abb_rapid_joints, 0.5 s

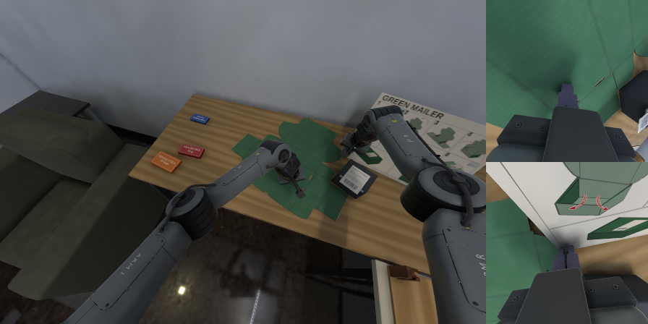R joints 86 30 -107 28 -63 4 130, 695 -495 40, 25 -18 -95, -61 -79 -1, 7. L joints 68 -17 -71 40 -64 -25 137, 547 -224 16, 16 -37 -91, 7 -92 39, 0. Torso joints 329. Base. Head 0 57. Camera 231 0 669, 54 0 -84, 0 -100 0
T_ROB_R: MoveAbsJ [85.9,30.4,-106.7,27.9,-63.3,4.0,129.6], vmax, fine, tool0;
T_ROB_R: g_MoveTo 7.0;
T_ROB_L: MoveAbsJ [68.1,-17.2,-70.7,40.5,-63.9,-24.9,137.3], vmax, fine, tool0;
T_ROB_L: g_MoveTo 0.0;
Set_torso [328.9];
Set_base [0.0,0.0,0.0];
Set_head [0.1,57.3];

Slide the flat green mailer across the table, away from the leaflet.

T_ROB_R: MoveAbsJ [87.1,39.5,-104.0,44.0,-62.9,-4.0,133.2], vmax, fine, tool0;
T_ROB_R: g_MoveTo 8.0;
T_ROB_L: MoveAbsJ [69.4,-19.8,-70.8,36.3,-65.5,-24.5,136.0], vmax, fine, tool0;
T_ROB_L: g_MoveTo 0.2;
Set_base [0.2,-0.2,0.0];
Set_head [0.2,57.3];
